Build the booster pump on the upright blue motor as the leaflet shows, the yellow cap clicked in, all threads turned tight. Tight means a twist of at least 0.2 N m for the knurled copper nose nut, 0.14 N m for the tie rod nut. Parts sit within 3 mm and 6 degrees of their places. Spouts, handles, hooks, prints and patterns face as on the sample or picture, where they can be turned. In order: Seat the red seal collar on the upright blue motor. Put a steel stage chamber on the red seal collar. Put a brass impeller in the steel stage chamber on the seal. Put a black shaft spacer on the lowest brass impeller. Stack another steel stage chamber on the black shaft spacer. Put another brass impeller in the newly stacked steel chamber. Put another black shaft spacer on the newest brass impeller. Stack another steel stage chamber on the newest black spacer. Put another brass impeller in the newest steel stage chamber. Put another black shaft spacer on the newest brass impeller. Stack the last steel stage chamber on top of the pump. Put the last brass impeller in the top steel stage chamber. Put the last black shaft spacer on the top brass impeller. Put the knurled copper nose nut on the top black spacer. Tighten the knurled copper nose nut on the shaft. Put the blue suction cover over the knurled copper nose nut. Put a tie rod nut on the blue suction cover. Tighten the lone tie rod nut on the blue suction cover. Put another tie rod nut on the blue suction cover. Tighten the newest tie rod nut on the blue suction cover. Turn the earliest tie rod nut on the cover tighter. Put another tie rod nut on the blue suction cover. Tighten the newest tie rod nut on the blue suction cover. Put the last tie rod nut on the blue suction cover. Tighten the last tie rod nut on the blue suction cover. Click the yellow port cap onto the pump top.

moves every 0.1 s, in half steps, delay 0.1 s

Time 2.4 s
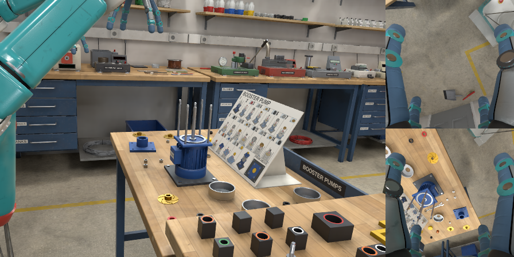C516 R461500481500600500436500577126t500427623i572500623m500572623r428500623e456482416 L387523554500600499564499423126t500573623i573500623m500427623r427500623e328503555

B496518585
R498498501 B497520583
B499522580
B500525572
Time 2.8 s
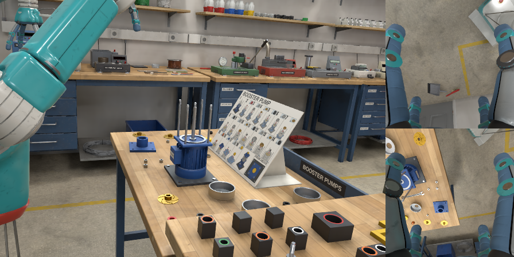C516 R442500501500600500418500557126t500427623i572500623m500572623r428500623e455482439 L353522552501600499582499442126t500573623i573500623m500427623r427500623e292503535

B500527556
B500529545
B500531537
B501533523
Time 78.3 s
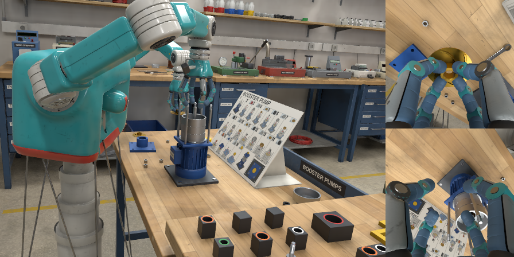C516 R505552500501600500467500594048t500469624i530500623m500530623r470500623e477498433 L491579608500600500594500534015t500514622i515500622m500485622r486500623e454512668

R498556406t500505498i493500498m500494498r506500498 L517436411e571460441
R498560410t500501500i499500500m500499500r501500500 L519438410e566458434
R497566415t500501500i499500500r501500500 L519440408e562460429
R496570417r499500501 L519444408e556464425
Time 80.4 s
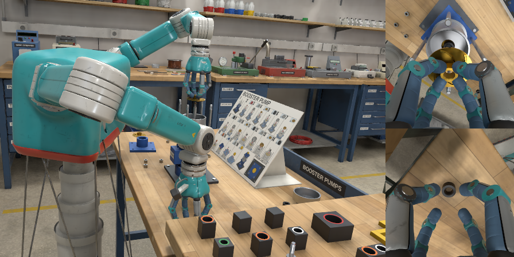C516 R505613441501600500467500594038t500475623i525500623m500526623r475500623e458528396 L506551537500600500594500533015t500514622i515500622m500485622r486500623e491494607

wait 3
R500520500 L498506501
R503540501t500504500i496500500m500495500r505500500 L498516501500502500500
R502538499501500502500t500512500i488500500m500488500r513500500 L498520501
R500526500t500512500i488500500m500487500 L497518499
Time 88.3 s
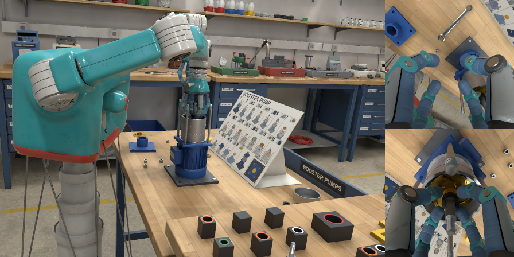C516 R506568536500600500467500594030t500478623i522500623m500522623r479500623e487506467 L501547579500600500595500533039t500526623i526500623m500474623r474500623e474497646

R498476501
R498452501
R497432499
R498424501t500495501i505500500m500504500r495500500
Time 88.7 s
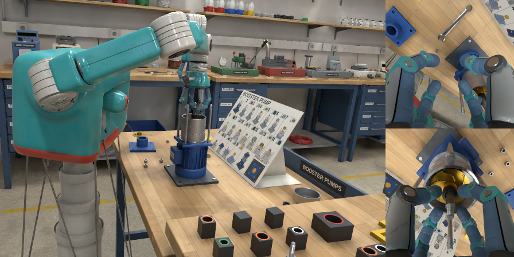C516 R506561536500600500467500594031t500478623i522500623m500523623r478500623e487504467 L501547579500600500595500533039t500526623i526500623m500474623r474500623e474497646

R498434501t500487501i513500500m500513500r487500500e484470504
R498450501t500486500i514500500m500514500r486500500e488478503
R499472498t500490500e494488500
hold
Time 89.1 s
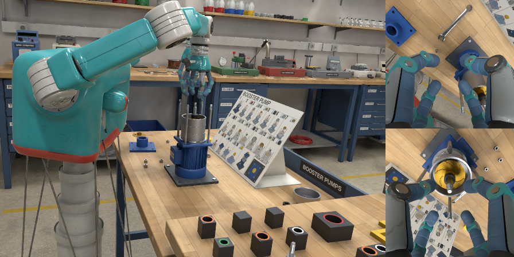C516 R505549536500600500467500594057t500465623i535500623m500535623r465500623e483498467 L501547579500600500595500533039t500526623i526500623m500474623r474500623e474497646

Ri502500500m500502500
R498498501
B499500501
B494500510
B485500526
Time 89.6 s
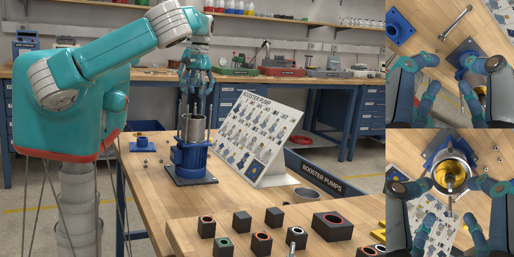C516 R506549536500600500467500594060t500464623i537500623m500537623r463500623e483498467 L501547579500600500595500533039t500526623i526500623m500474623r474500623e474497646

R493496503 B475499544
R491494504 L490494502 B467500556
L494496502 B464502563
B465503568
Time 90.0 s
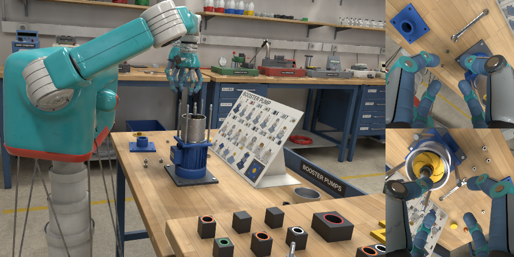C516 R494549545500600500458500591060t500464623i537500623m500537623r463500623e479498474 L486547587500600500591500542039t500526623i526500623m500474623r474500623e453497651

L503500501500498500500 B469503569
B477505561
B488506545
B493507521
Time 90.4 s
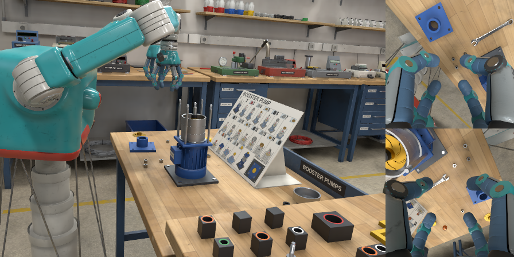C516 R477548556500600500445500584060t500464623i537500623m500537623r463500623e473498486 L463547597500600500584499555039t500526623i526500623m500474623r474500623e420497656

R504500500 L504500500 B487507490
L499496492500502500500 B475508467
R491492493 B467505463
B462503459
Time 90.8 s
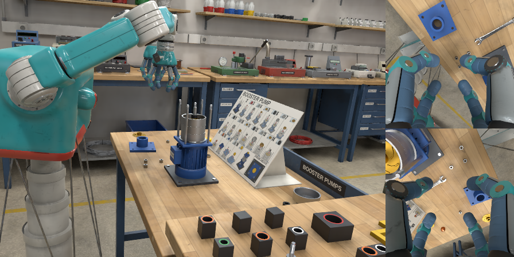C516 R473549549500600500452500588060t500464623i537500623m500537623r463500623e459498477 L461547591500600500588500548039t500526623i526500623m500474623r474500623e423497652

B461501449
R503500497 L503500497 B464500447
R499498498 B471498453
B480496464
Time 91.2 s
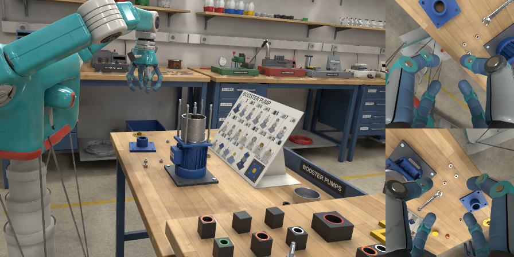C516 R458549537500600500464500593060t500464623i537500623m500537623r463500623e437498467 L453547580500600500594500535039t500526623i526500623m500474623r474500623e424497645

B491495476
B502495480
B513494476
B522493467
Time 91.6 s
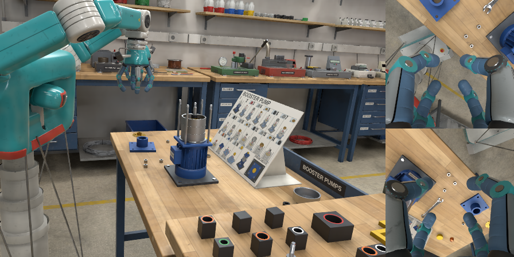C516 R455549531500600500470500595060t500464623i537500623m500537623r463500623e432498464 L453547575500600500595500530039t500526623i526500623m500474623r474500623e428497642

B530493462
B537492460
B541491456
B544490452
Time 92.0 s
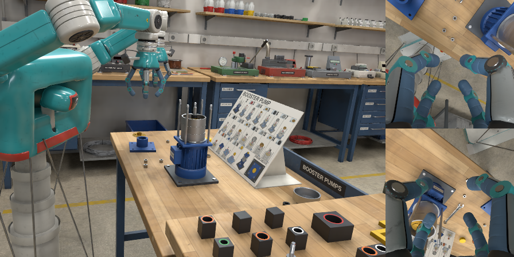C516 R467549514500600500486500599060t500464623i537500623m500537623r463500623e432498451 L471547557500600500599500513039t500526623i526500623m500474623r474500623e458497628

B545488451
B544487454
B541486461
B534484472
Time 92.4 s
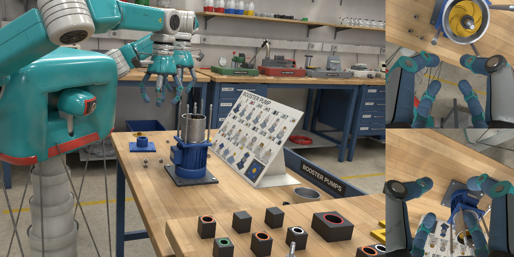C516 R482549486500600500509500600060t500464623i537500623m500537623r463500623e433498431 L496547527500600500600500490039t500526623i526500623m500474623r474500623e503497596

B526483485
R496496506 L496494506 B517481499
L495494504
L493496505 B503480525
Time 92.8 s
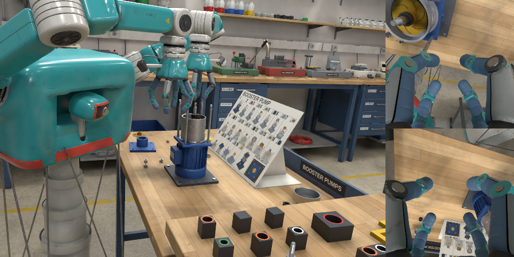C516 R487549473500600500518500598060t500464623i537500623m500537623r463500623e433498426 L505547513500600500598500481039t500526623i526500623m500474623r474500623e515497585

B502481522
B503482528
L502498499 B505482538
L500496504 B507483549
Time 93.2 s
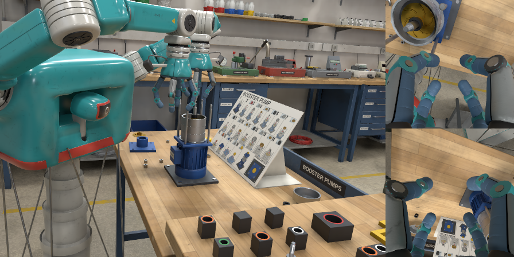C516 R490549478500600500513500599060t500464623i537500623m500537623r463500623e440498427 L506547518500600500599500487039t500526623i526500623m500474623r474500623e511497590

R497496503 L497496503 B508485561
L499498503 B510486570
B511488577
B512490586
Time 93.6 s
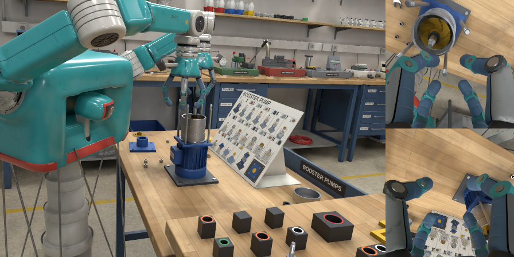C516 R496549487500600500500500600060t500464623i537500623m500537623r463500623e453498429 L507547529500600500600500499039t500526623i526500623m500474623r474500623e504497601

R499498503 L499498503500498500500 B514493589
B515496589
B516498594
R499498503 B517501594
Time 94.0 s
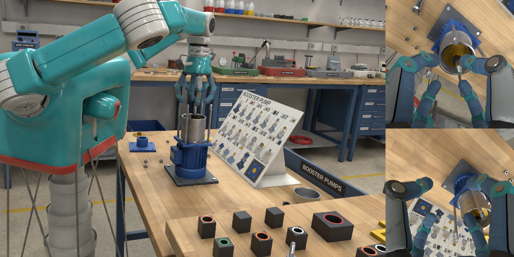C516 R505549504500600500478500598060t500464623i537500623m500537623r463500623e475498439 L505547548500600500598500522039t500526623i526500623m500474623r474500623e487497617

B518504588
L500498500 B518507584
B517510577
B516513566
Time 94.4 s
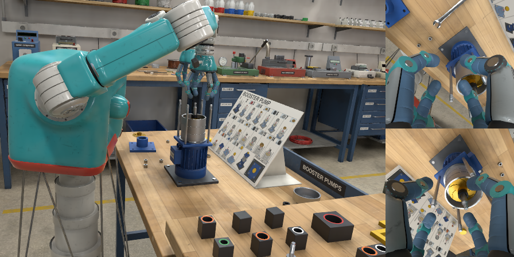C516 R510549531500600500449500586060t500464623i537500623m500537623r463500623e504498463 L497547573500600500586500551039t500526623i526500623m500474623r474500623e454497634

B515516550
R501498497 L502498499 B514518541
L502498499 B511520536
B509522529
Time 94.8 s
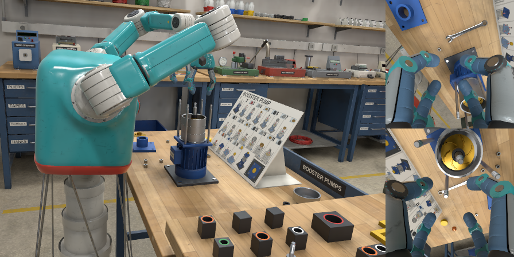C516 R510549550500600500432500573060t500464623i537500623m500537623r463500623e519498481 L489547588500600500573500569039t500526623i526500623m500474623r474500623e435497638

B507524521
L500498500500502500500 B505526513
R501498497 B503527509
B502527506
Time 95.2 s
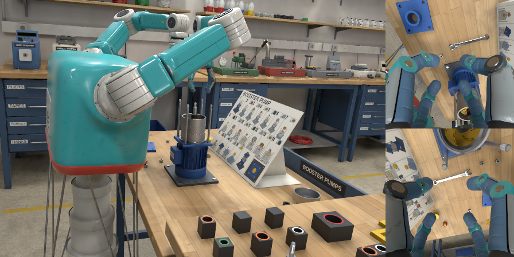C516 R510549559500600500425500566060t500464623i537500623m500537623r463500623e524498488 L485547595500600500567500575039t500526623i526500623m500474623r474500623e429497639

L497496497 B501528505
hold
hold
hold
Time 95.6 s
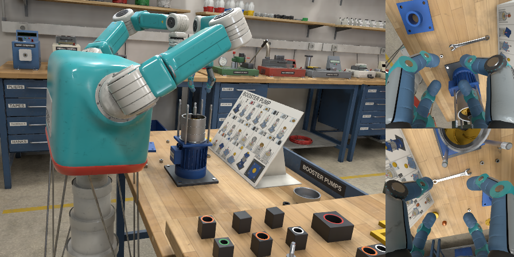C516 R510549559500600500425500566060t500464623i537500623m500537623r463500623e524498488 L485547594500600500567500575039t500526623i526500623m500474623r474500623e429497639

hold
hold
hold
hold
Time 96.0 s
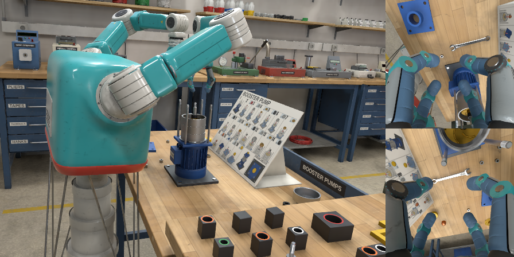C516 R509549559500600500425500566060t500464623i537500623m500537623r463500623e524498489 L484547595500600500566500575039t500526623i526500623m500474623r474500623e427497639

hold
hold
R522494485t500493500i507500500m500507500r493500500 L488516513500504500500 B500500500
R545488467500498500500t500484500i516500500m500516500r485500500 L475536530500508500500
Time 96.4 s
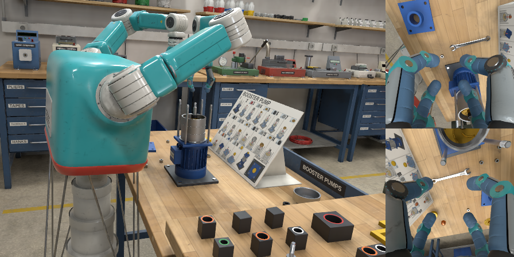C516 R509549559500600500424500566060t500464623i537500623m500537623r463500623e524498489 L484547595500600500566500575039t500526623i526500623m500474623r474500623e427497639

R563482453t500479500i521500500m500521500r480500500 L460552545500512500500
R583476444r484500500 L461564553500516500500
R593476438e529498434 L463572556500516500500
R586474435500498500500e524498436 L456570557502516499500
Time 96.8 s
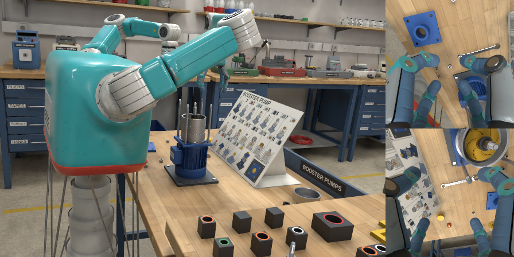C516 R525545548500600500424500565100t500443624i556500623m500556624r444500624e531499475 L476561605500600499573501568039t500526623i526500623m500474623r474500623e414506646

R582476436e520502442 L448570558502514499500
R588482440500496500500 L451572561500514500500
R593486442 L454572562500514500500
R591490441499496498500 L453572560500516500500
